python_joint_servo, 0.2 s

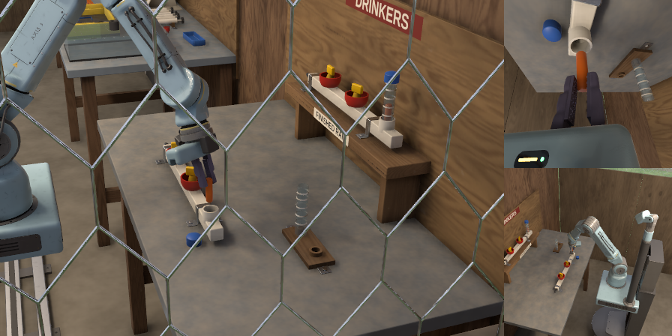R joints -16 32 -43 120 13 22 23, 496 -188 131, 17 -33 -93, 90 43 1, 14. Torso joints 497. Base. Camera 151 -1421 787, 30 84 -44, 94 -33 1
arm.servo_j([-0.273, 0.560, -0.744, 2.102, 0.222, 0.389, 0.402])
arm.gripper.move(0.014)
torso.move(0.497)
base.move(0.000, 0.000, 0.000)

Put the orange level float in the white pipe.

arm.servo_j([-0.275, 0.560, -0.745, 2.105, 0.223, 0.387, 0.405])
arm.gripper.move(0.010)
